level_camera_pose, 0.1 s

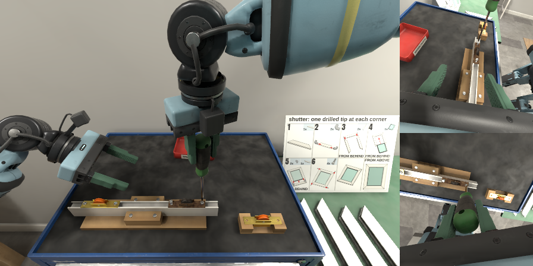R 5 247 253, 1 100 0, 91 -1 42, 33. L -174 339 284, 83 56 1, 0 2 -100, 70. Base. Head 0 38. Camera 480, 0 61 79, 100 0 0
R501562313501600500591499542033 L457585321583556501500502400070 B500500500 E500500

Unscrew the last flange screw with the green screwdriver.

R501562313501600500600499491001
